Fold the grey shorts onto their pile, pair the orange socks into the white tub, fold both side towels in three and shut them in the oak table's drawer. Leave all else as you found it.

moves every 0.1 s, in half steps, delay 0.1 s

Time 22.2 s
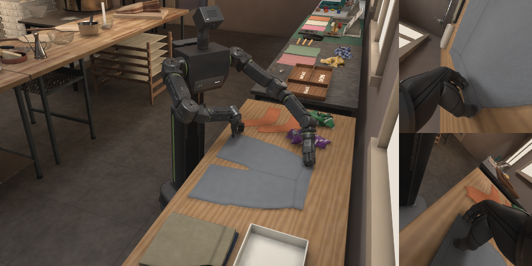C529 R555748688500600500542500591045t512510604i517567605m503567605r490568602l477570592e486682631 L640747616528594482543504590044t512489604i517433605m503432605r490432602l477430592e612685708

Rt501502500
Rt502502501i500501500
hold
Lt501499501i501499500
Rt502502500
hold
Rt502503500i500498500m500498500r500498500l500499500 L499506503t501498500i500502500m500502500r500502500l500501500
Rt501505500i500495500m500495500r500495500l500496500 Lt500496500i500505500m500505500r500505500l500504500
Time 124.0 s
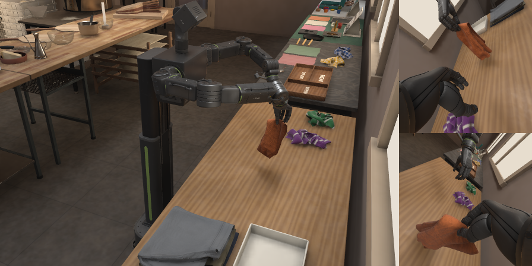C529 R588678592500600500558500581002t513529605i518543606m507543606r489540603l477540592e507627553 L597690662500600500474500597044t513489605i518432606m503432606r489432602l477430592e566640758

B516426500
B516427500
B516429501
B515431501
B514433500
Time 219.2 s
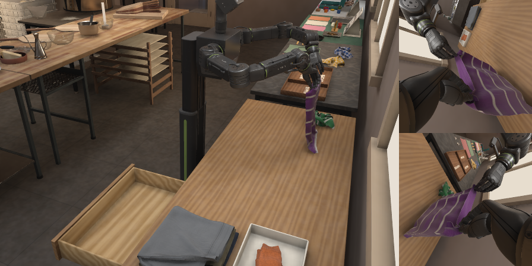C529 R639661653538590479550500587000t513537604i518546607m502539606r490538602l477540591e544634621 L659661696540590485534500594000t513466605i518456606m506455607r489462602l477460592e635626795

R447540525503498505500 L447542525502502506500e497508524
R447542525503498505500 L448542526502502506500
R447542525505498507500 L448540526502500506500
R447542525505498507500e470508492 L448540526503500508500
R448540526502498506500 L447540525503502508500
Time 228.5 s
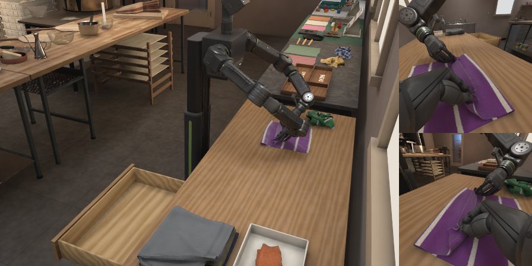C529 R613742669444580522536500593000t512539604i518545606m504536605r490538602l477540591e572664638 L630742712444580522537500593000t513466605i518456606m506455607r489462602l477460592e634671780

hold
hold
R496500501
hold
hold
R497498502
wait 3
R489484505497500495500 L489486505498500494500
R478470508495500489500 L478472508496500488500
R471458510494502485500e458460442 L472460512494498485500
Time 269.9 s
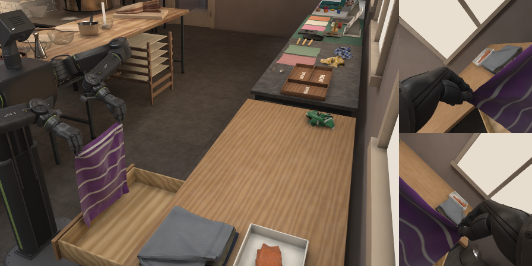C529 R388674530529595489589469466000t513532605i518541605m502539604r489538603l477540592e304633485 L415674588527595485417531546000t513464605i519455606m504460606r490462602l477460592e405622677

R498536501e500544500 L498536501e498544501
R498522501e500530500 L498522501e498530501
hold
hold
R497500502
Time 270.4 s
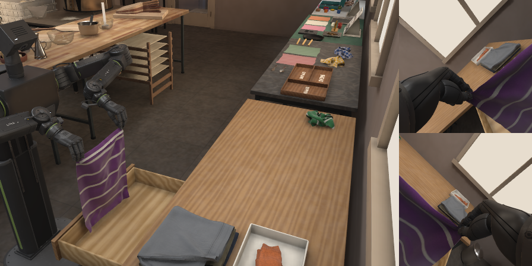C529 R388681530529595489589469466000t513532605i518541605m502539604r489538603l477540592e304641485 L415681588527595485417531546000t513464605i519455606m504460606r490462602l477460592e405630677

hold
hold
hold
hold
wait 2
R504510499 L503510498e500496493
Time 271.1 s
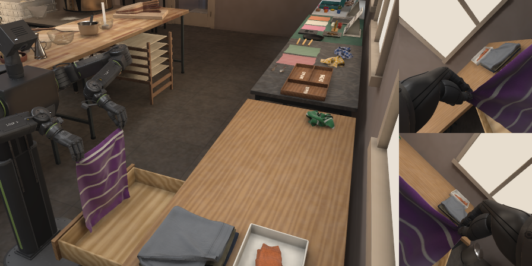C529 R388681530529595489589469466000t513532605i518541605m502539604r489538603l477540592e304641485 L415681588527595485417531546000t513464605i519455606m504460606r490462602l477460592e405630677

R509520496 L509522496e501492487
R514530495 L514530495e503496486
R515532494 L515532494
R515532494 L514532495
R515530494 L515530494500500500500
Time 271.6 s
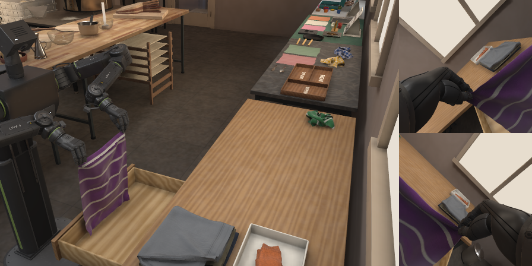C529 R390685529529595489589469466000t513532605i518541605m502539604r489538603l477540592e305643485 L417685587527595485417531546000t513464605i519455606m504460606r490462602l477460592e405630675

R519524492 L519524492
R524518489 L526518489
R530514487 L530514487
R531512486 L531512486
R531510486 L531510486
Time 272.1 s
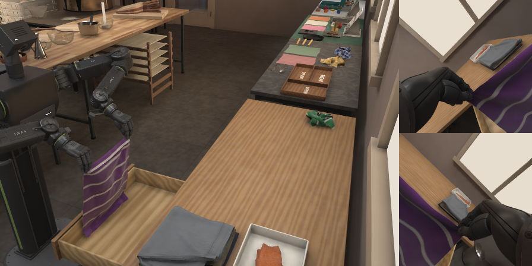C529 R395691526529595489589469466000t513532605i518541605m502539604r489538603l477540592e308646486 L422691585527595485417531546000t513464605i519455606m504460606r490462602l477460592e406633673

R531510486 L531510486
R531510486e519500506 L530510487
R531510486 L531512486
R531510486 L533512487
R531512486 L533512487
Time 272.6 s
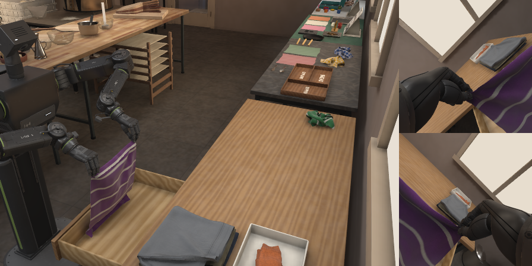C529 R403693523529595489589469466000t513532605i518541605m502539604r489538603l477540592e312646487 L430693581527595485417531546000t513464605i519455606m504460606r490462602l477460592e408635671

R530516487 L528514488
R528518488 L525518487
R526520489 L525520487
R525520490 L526520489
R525520487 L526520489
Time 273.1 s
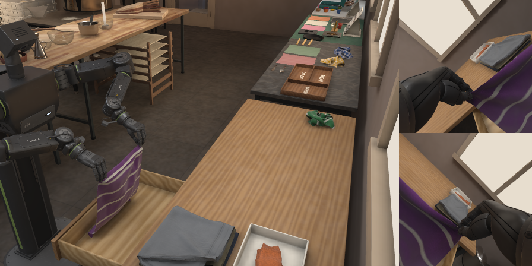C529 R410697520529595489589469466000t513532605i518541605m502539604r489538603l477540592e315648488 L436697578527595485417531546000t513464605i519455606m504460606r490462602l477460592e409638668

R525520487 L526522489
R525522487 L525522487
R526522489e520508508 L526522489
R525520487e521506510 L526520489
R525520490e523504509 L525520490
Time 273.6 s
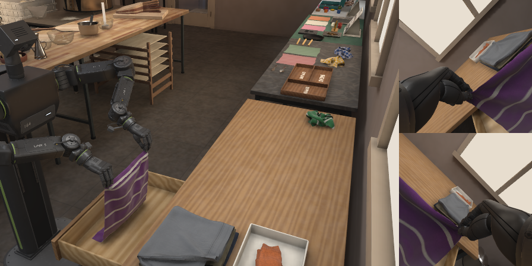C529 R416702517529595489589469466000t513532605i518541605m502539604r489538603l477540592e319651490 L443702575527595485417531546000t513464605i519455606m504460606r490462602l477460592e410642664

R524520489e523508509 L524522489
R526522489e521512510 L526522489e503510486
R526524489 L528522488e503510473
R528526488 L528524488e503512473
R528526488 L527526486
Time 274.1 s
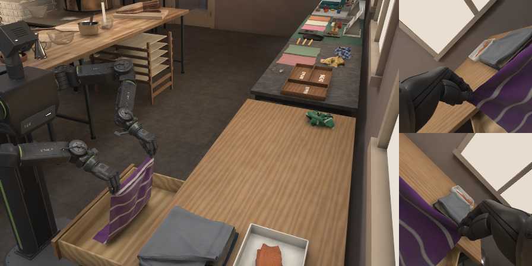C529 R422707514529595489589469466000t513532605i518541605m502539604r489538603l477540592e324653492 L449707573527595485417531546000t513464605i519455606m504460606r490462602l477460592e410644661

R529526485 L528526488
R530526487 L528526488
R529526485 L528526488
R528526488 L530526487
R528526488 L530526487
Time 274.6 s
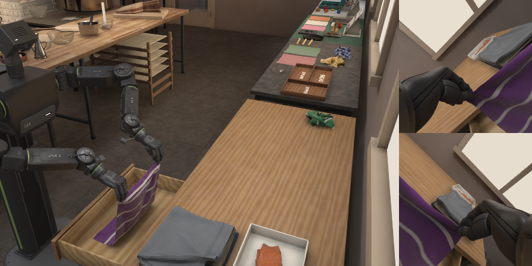C529 R429713511529595489589469466000t513532605i518541605m502539604r489538603l477540592e328656495 L455713569527595485417531546000t513464605i519455606m504460606r490462602l477460592e411648656

R528526488 L530526487
R526524489 L525526487
R519516492 L517518493
hold
hold
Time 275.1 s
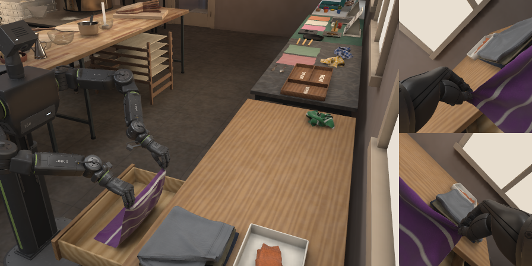C529 R435719508529595489589469466000t513532605i518541605m502539604r489538603l477540592e333660498 L462719566527595485417531546000t513464605i519455606m504460606r490462602l477460592e411653650

hold
hold
L498498501
hold
hold
hold
